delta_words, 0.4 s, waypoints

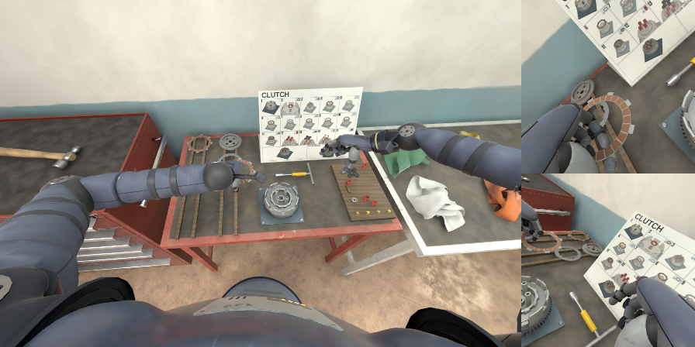R 250 508 413, -35 93 -11, -62 -14 77, 54, tips 15 0 124, 15 94 125, 6 44 74, -10 40 66, -21 39 60. L -83 568 361, 0 100 0, -4 0 -100, 6, tips 18 -32 107, 18 -60 109, 7 -45 63, -10 -42 56, -22 -42 51. Base. Camera 1476, 0 82 58, 100 0 0

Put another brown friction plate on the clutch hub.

R right 0 close 1t500500500m500499499r500500500l501500500 L right 123 down 3 near 64 ccw 6 close 6t500491496i502510494m500500500r500501501l501501501 B500500500
